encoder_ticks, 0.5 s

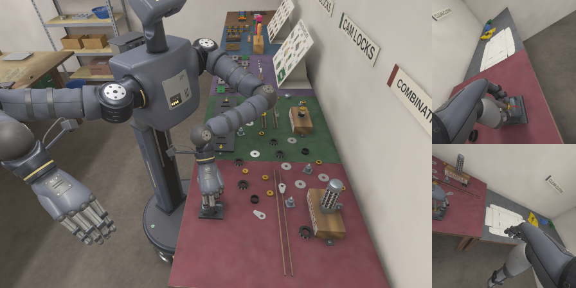R joints 64 124 -52 118 114 -60 -6, 330 -500 273, 0 0 -100, 100 9 0, 96, tips 15 -12 123, 21 106 124, 4 106 125, -13 107 122, -28 104 102. L joints 75 -4 -93 100 41 -76 68, 401 -201 55, 0 0 -100, -77 64 0, 15, tips 15 -33 124, 24 -62 125, 6 -64 125, -10 -43 56, -22 -42 51. Torso joints 686. Camera 759 -568 753, -48 58 -66, 79 60 -5
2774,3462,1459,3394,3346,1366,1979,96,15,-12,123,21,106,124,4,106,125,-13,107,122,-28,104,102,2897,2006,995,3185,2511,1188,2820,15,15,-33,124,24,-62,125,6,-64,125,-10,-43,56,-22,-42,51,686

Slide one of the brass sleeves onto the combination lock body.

2774,3463,1459,3394,3346,1366,1979,96,15,-12,123,21,106,124,4,106,125,-13,107,122,-28,104,102,2921,2005,1027,3198,2543,1161,2810,38,14,-18,124,24,-76,125,6,-78,125,-10,-43,59,-22,-42,54,686
